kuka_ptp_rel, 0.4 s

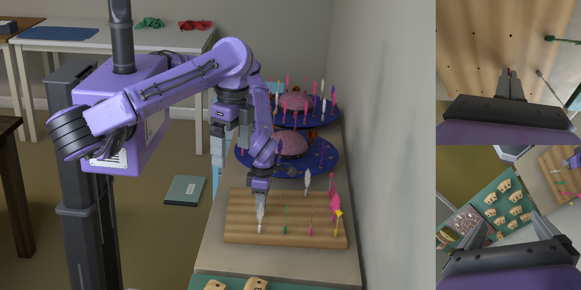R joints 163 65 46 108 73 134 -170, 402 -332 439, 0 0 -100, 39 92 0, 94. L joints 88 21 70 97 -71 -82 -81, 444 23 65, 0 0 -100, -4 -100 0, 6. Torso joints 757. Base. Camera 547 -1324 965, -15 88 -45, 98 17 0

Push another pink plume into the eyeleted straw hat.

R: PTP_REL {A1 0.09, A2 -0.19, A3 0.05, A4 -0.15, A5 0.06, A6 0.16, A7 -0.11}
L: PTP_REL {A1 5.60, A2 3.11, A3 1.11, A4 4.73, A5 5.42, A6 -3.12, A7 1.62}
L: GRIP(0.0)
SET_torso({t1 -1.3})
